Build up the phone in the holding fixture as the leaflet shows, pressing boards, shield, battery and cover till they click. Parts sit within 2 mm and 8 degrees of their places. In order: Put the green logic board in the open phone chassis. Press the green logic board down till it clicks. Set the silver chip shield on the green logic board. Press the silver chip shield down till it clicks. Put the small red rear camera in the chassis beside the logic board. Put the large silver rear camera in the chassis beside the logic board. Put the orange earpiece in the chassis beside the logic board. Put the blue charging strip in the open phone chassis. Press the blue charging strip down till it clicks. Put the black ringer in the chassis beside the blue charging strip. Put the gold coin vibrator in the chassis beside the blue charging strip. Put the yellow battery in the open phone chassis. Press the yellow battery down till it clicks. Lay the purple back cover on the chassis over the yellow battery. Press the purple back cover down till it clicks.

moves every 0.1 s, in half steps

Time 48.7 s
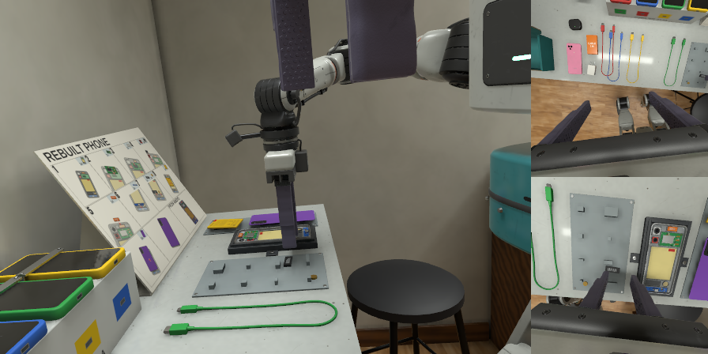C512 R502568420500600500511500599048e546487481 L509499307500600500482500598128e560446254

R489516466500502500500
R495510486
hold
R500500500
hold
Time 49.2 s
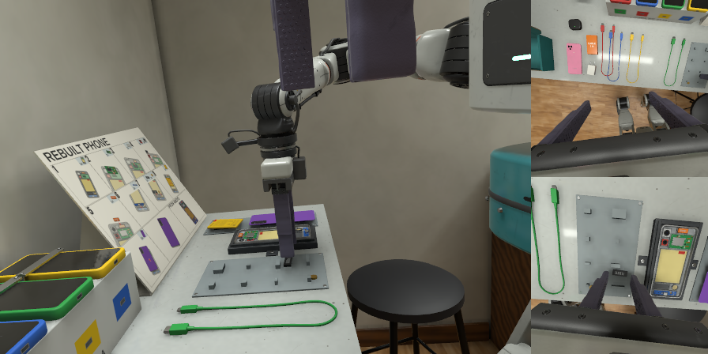C512 R501570417500600501512499599048e541486478 L509499307500600500482500598128e560446254

R500502500
R500514500499502501500
R500526503
R501526501
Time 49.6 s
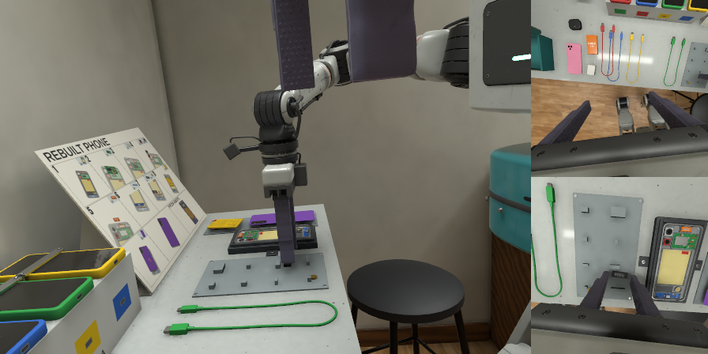C512 R501573417500600500513500599048e541487478 L510499307500600500482500598128e560446253

R500518500
R500512500
hold
R500502500
